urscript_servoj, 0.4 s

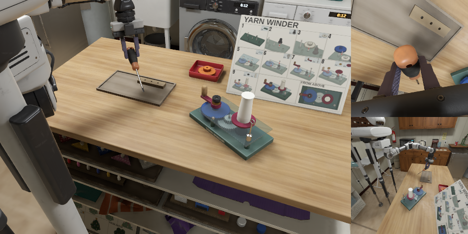R joints -54 102 95 88 65 89 -74, 757 63 980, -17 -15 -97, 66 -75 0, 32. Torso joints 670. Base. Camera -60 -451 1470, 71 29 -64, 37 -93 -1
servoj([-0.9423, 1.7756, 1.6610, 1.5415, 1.1412, 1.5506, -1.2925])
rq_move(180)
set_torso([0.670])
set_base([0.000, 0.000, 0.0000])

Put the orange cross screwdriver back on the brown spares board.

servoj([-1.1318, 1.6436, 1.7180, 1.5149, 1.0408, 1.4161, -1.5689])
rq_move(255)
